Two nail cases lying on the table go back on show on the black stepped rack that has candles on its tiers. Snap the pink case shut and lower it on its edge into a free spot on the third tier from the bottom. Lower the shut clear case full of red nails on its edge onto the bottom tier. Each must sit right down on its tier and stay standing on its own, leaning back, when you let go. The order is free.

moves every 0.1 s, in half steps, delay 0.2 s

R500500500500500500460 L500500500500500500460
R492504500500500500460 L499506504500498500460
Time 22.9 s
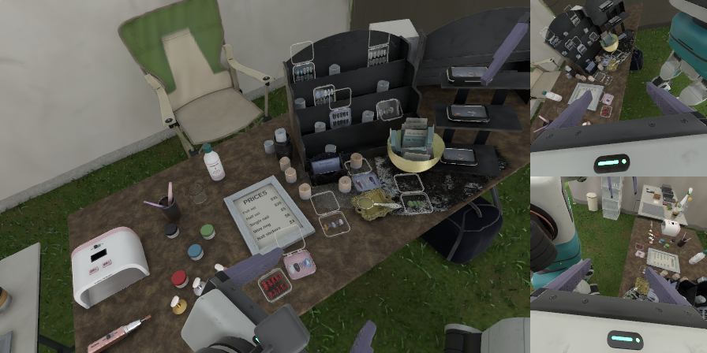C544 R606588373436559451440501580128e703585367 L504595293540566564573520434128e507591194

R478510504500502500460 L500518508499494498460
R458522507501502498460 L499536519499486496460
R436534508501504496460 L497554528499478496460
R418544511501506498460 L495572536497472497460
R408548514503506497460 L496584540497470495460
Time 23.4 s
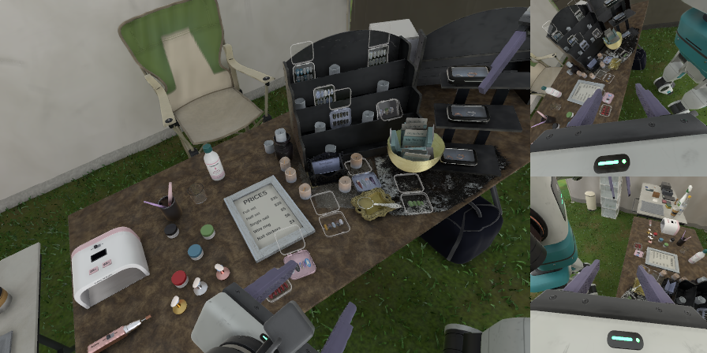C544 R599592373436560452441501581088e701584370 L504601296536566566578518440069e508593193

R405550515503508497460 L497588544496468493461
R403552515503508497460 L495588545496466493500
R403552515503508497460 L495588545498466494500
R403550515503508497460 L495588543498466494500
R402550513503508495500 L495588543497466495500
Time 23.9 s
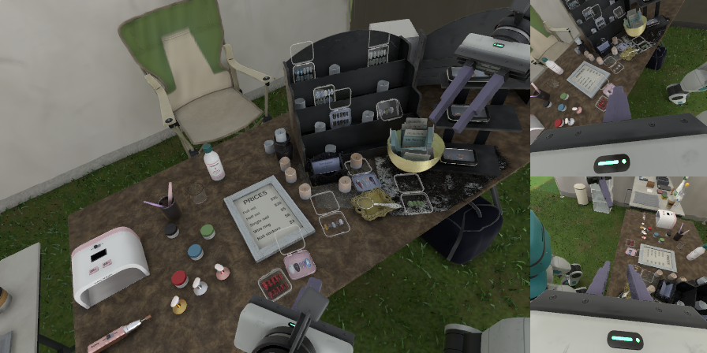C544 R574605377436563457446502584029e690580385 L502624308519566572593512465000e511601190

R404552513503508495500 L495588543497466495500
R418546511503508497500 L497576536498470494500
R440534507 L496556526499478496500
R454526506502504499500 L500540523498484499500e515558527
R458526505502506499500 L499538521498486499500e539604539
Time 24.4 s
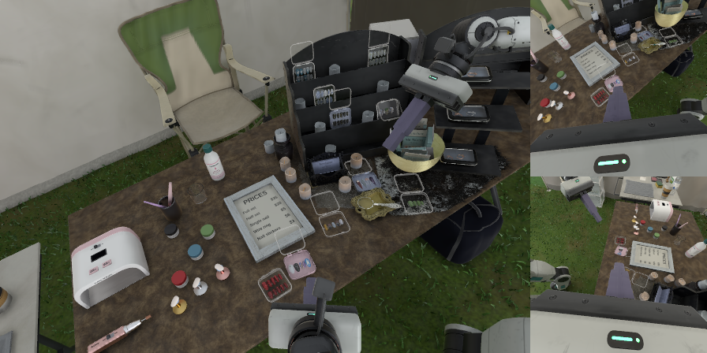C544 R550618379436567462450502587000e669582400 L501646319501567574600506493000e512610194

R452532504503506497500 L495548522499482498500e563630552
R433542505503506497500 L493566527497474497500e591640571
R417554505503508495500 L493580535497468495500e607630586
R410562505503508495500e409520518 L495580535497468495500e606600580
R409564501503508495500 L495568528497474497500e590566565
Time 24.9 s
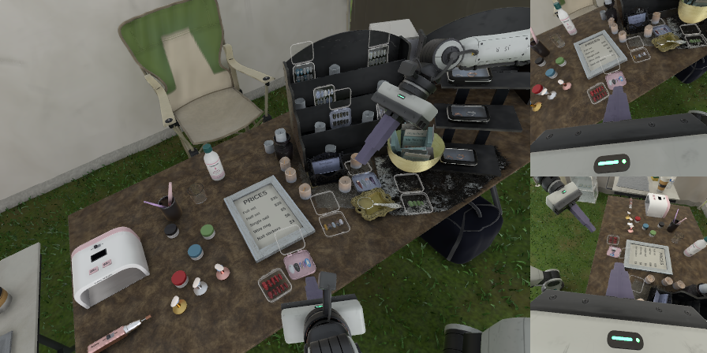C544 R535628380436569466454502589000e655586405 L500660325490569572599503511000e524637207

R411562501503508497500 L497548521498480499500e562538548
R413564500505510495500 L498530515498488501500e537520530
R413566500505510495500 L500512506500494500500e516508514
R412566496505510497500 Le505502503
R415568498503510497500
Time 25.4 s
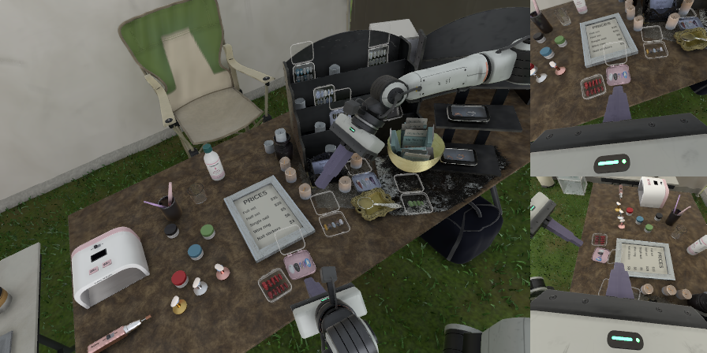C544 R510645380438573472461502592000e630593407 L500674332479571568596500529000e545653223

R417566499503510495500
R419562499505508495500
R431554497505508495500
R451540501
R469522502502504499500
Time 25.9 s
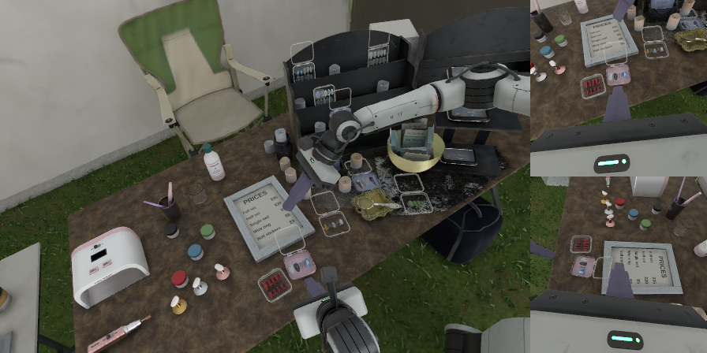C544 R488663379440577479468501595000e605600400 L500674331479571568595500530000e545654223

R486508502
hold
R501500502
hold
R500502500 L499502502
R501510498 L498508509e507504513
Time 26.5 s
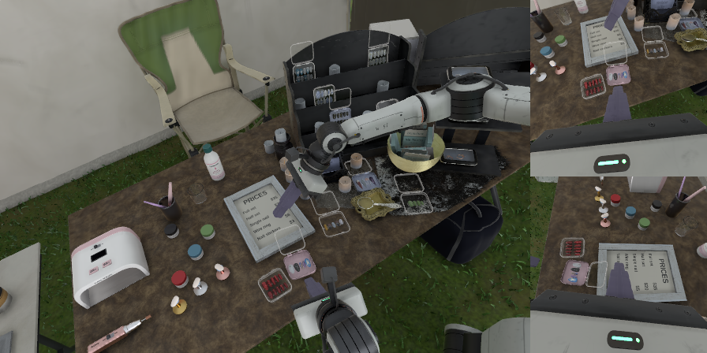C544 R482667379440578481470500595000e597603396 L500674331479571568595500530000e545654223

R503520495 L496516518e517506525
R505524495 L493526527e524508535
R507526494500502500500 L490532534e526508545
R504526493 L491532536e527506547
R504524493 L492526531e524504543
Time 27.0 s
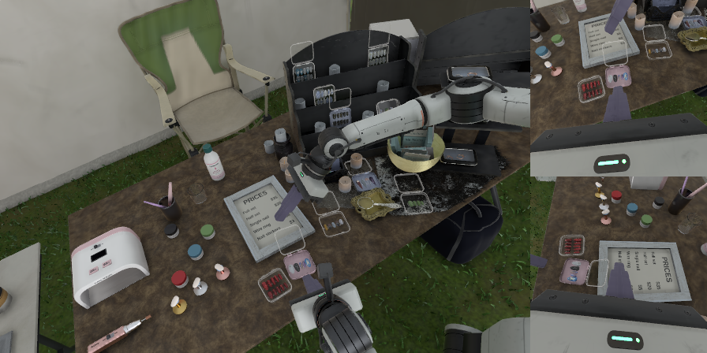C544 R483671378440578481470500595000e597604395 L498679336479571568595500530000e548655228

R504522491 L494516524e518500537
R505514486 L496508518e511500526
R505494478 Le505498513
R509476471
R513470462
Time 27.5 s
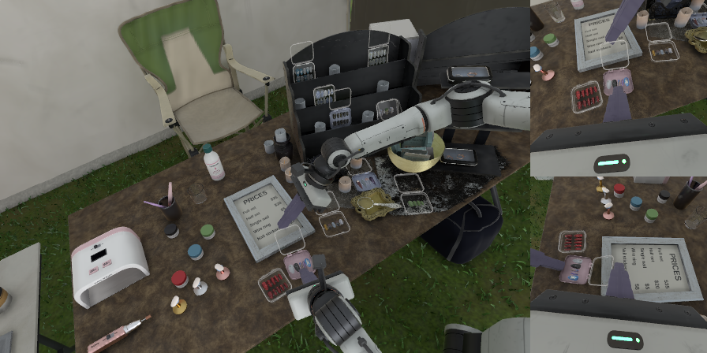C544 R484676375440578482471500596000e597607395 L496684343479571568595500530000e553656238

R514476457
R514480451
R515484446
R516494444
R514504445
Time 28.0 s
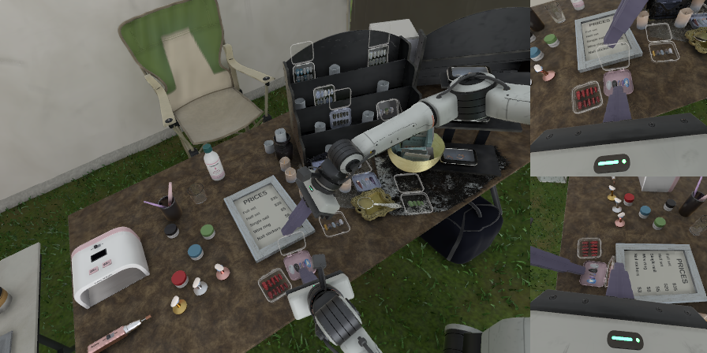C544 R488669364440578482471500596000e599603397 L496683343479570568595500530000e554655239

R515516446
R514526451 L499500498
R513534455 L504494491e508504500
R513536462 L507486480e520508499
R510536468 L511478464e537512499
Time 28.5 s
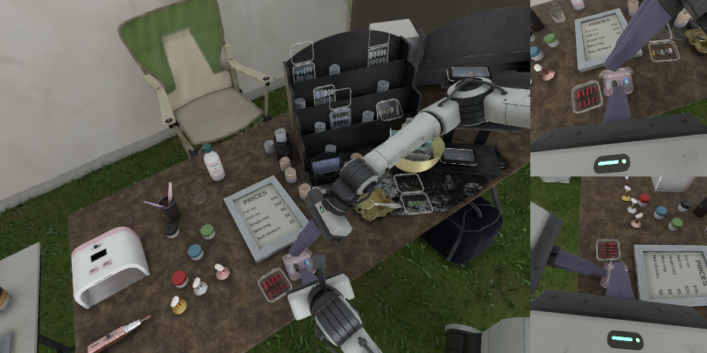C544 R492673349440578482471500596000e598605396 L496683342479571568595500530000e554655238

R508532475 L515470448500500500540e549514499
R504526484 L518464435500500500540e546512488
R501522496 L519462431500500500540e539510482
R500520500 L518466433498500501540e527508478
R502524501 L515472446498500501540
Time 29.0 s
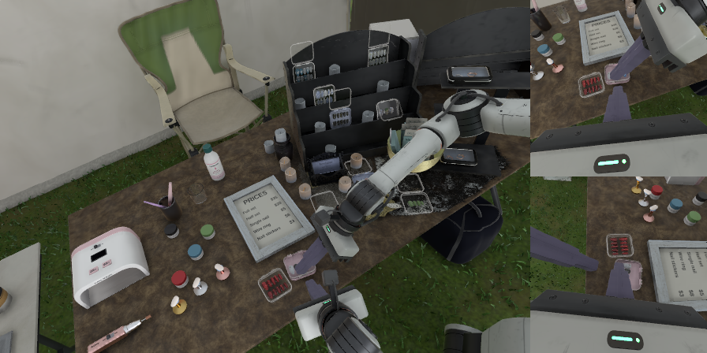C544 R494681343440578482471500596000e597611393 L501676329479570568595500530008e564659237

L509480463500500500530
L505490478
L502496491
hold
hold
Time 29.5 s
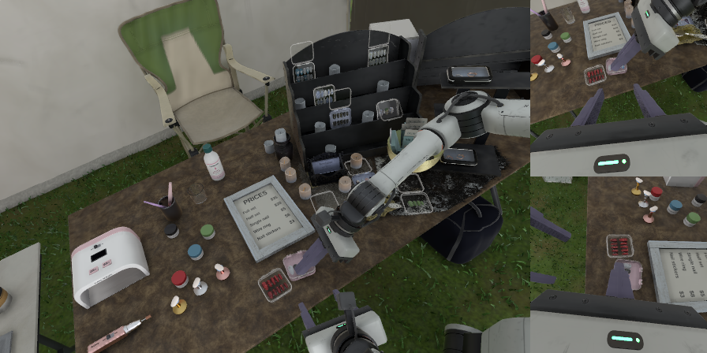C544 R494681343439577481471500596000e598612393 L504670318478570568595501530070e569660232

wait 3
L496502501
hold
L496502501
hold
hold
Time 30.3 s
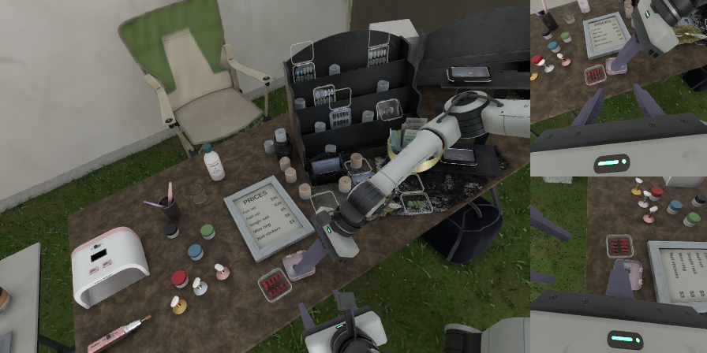C544 R494681343438577481471500596000e598612393 L504670318478570568595501530070e569660232

R503532503
R503540503
R505540503
L497504503499500498500
R505540503
hold
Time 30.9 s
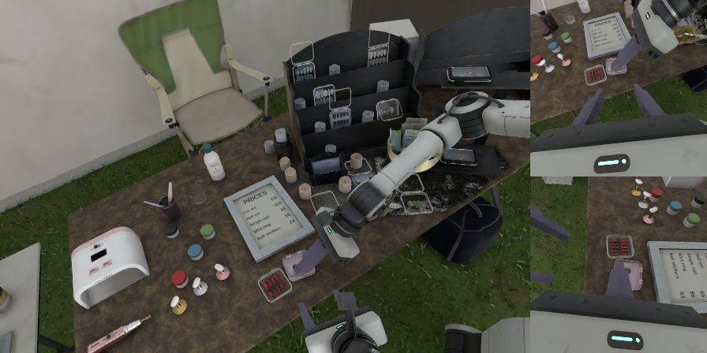C544 R493681342438576481471500596000e598612392 L504670318478570568595501530070e569660232

R505542503 L498502501
R505548503
R505556503
R505554505
hold
hold
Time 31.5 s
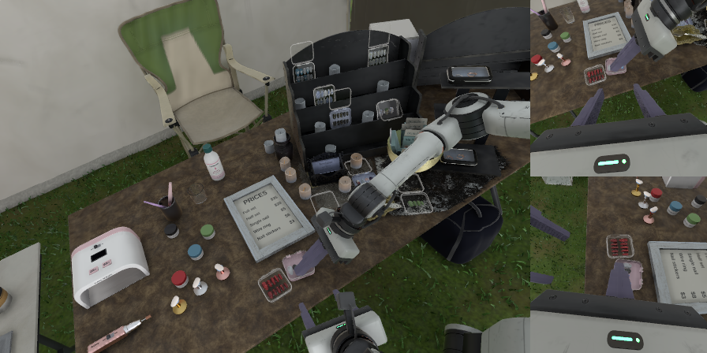C544 R493682342437575481471499596000e598613392 L504669318479570568595500530070e568660232

R507524504502500491540e491494498
R507496504502500491540
R509484512500500494540
R506478517500500500540
R505484519499500504540
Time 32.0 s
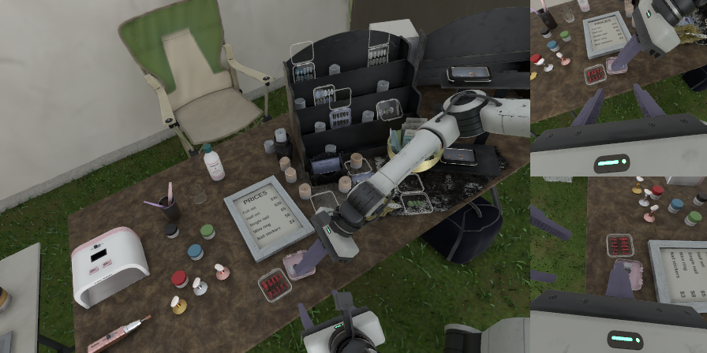C544 R494681343440577481470500595000e597611393 L504670318479571568595500530070e568660232

R506494521499498504540
R508500523499498504540
R508506521499498504521
R504512515
R503516510499500502500
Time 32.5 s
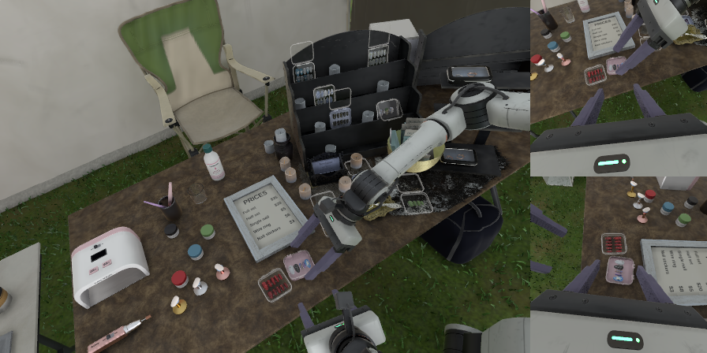C544 R496678348437575480469500595088e602609396 L504670318479571568595500530070e568660232

R501518504
R501520502500500500500
R500518500
R500514500500500500495
R500508500
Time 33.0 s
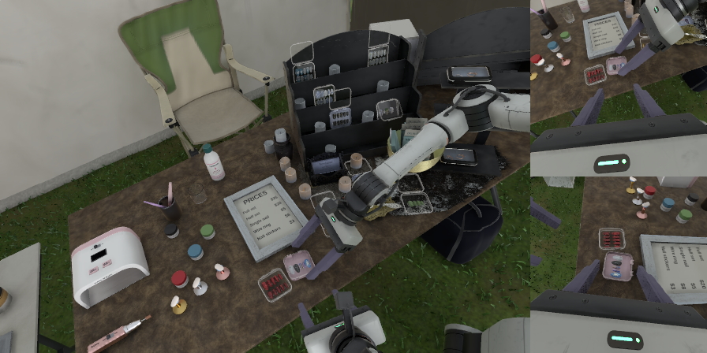C544 R496683350436574479469500595088e604611396 L504670318479571568595500530070e568660232

R500504500
hold
R499502498500500500495
hold
R500500500500500500495
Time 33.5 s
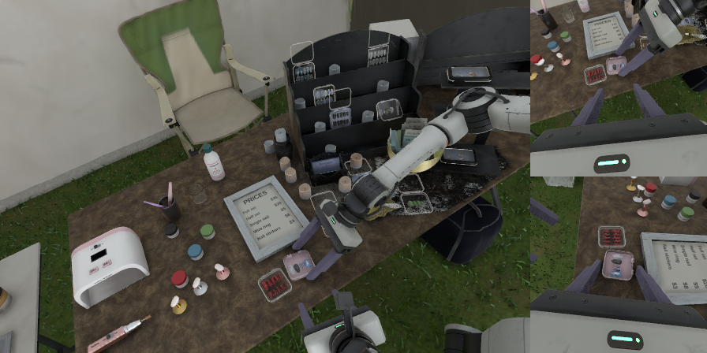C544 R496684350436574479469500595078e604612396 L504670318479571568595500530070e568660232

hold
R500500500500500500495
hold
R500500500500500500495
hold
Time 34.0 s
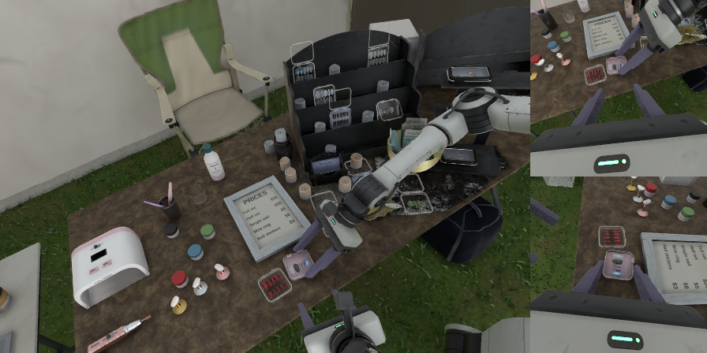C544 R496684350436574479469500595070e604612396 L504670318479571568595500530070e568660232

R500498500
R503488503
R504472509501498498500
R508448516505496497500e503456518
R510428524507492496500e508444523
R518420539511490493500
R529422554514486490500
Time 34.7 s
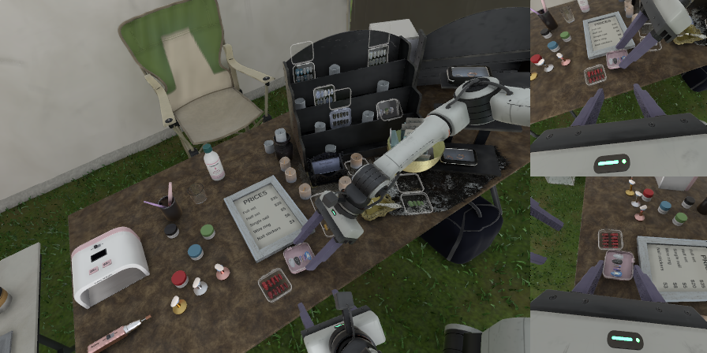C544 R497676353437575480467498594070e605608398 L504670318479571568595500530070e568660232

R537434569517480487500
R540446581519478485500
R541452586521478484500
R542452588523476486500
R544454588523476486500
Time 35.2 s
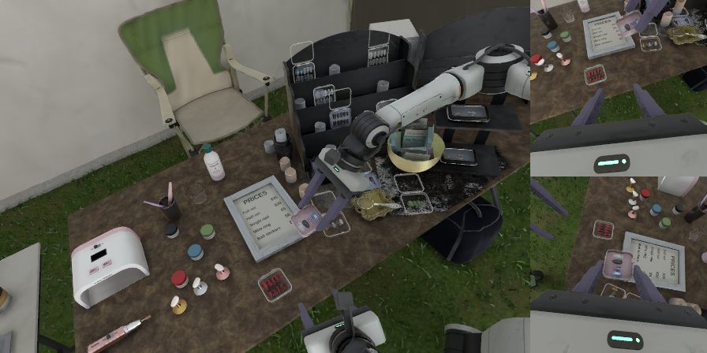C544 R506658371449584483452488587070e611593404 L504670318479571568595500530070e568660232

R544454588523476486500
R542454588523478484500
R542452588523478484500
R544452590523478486500e511464501
R544454590523476486500e506466500
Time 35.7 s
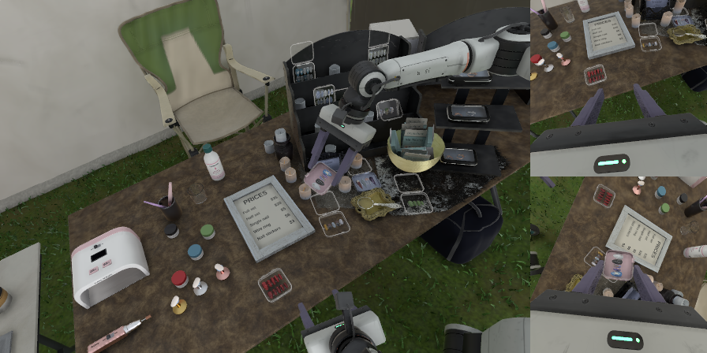C544 R518645394463593492432480570070e617585406 L504670318479571568595500530070e568660232

R542454590523476486500
R542456590523478484500
R543456592525478483500
R543460592525476485500
R543464594523476486500
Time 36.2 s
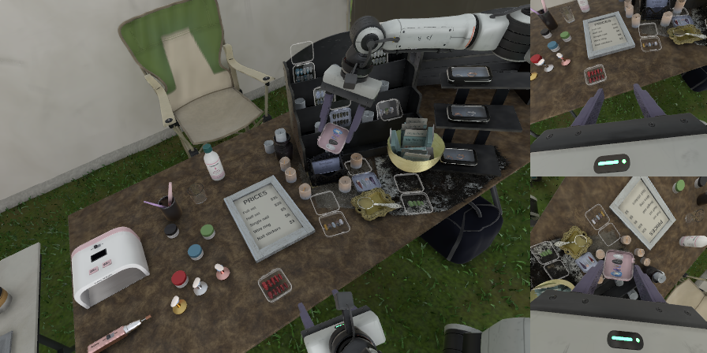C544 R530632419477597505416477549070e619577406 L504670318479571568595500530070e568660232

R544466596523476486500
R543468594525476483500
R543470594525476485500
R541476595525476485500
R542478597525476485500
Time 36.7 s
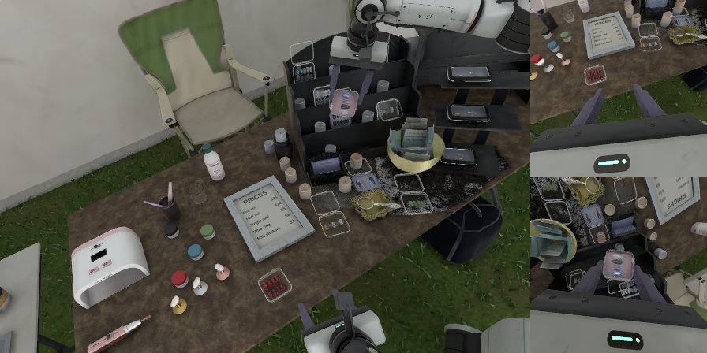C544 R541622445487597522404482523070e619573406 L504670318479571568595500530070e568660232

R541478595525476485500
R543478592525476485500
R539480587523476486500
R533482578519480487500
R523488558514486490500
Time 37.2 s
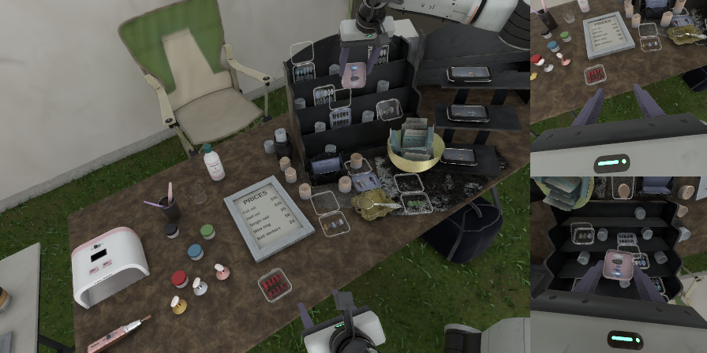C544 R553616471493591541400493498070e621571406 L504670318479571568595500530070e568660232

R515492535511490495500
R508496516
hold
hold
hold
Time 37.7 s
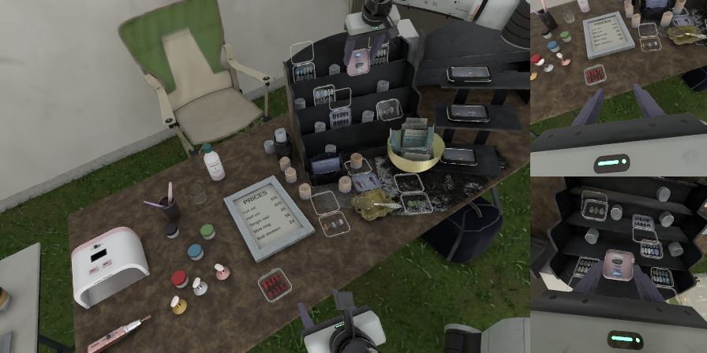C544 R557614482493587549401500487070e622571406 L504670318479571568595500530070e568660232

hold
hold
R501510504
R504522507
R509538512e505508505
R509550512e511510503
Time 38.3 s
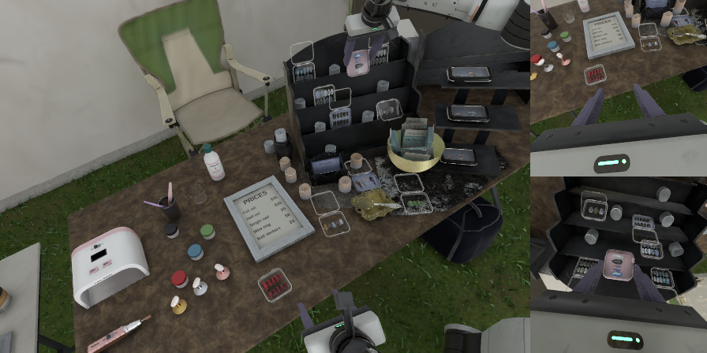C544 R557615482493587549401500487070e622571406 L504670318479571568595500530070e568660232

R506558509e506518507
R503560505
R501558502500500500500
R500554500
R498542501
